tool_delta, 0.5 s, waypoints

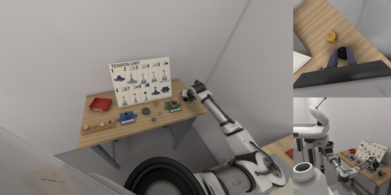R 309 535 530, 13 83 54, 97 0 -23, 26. Base. Head 21 45. Camera 555, 0 71 70, 100 0 0

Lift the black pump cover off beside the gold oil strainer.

R500499500500500500512 B500500500
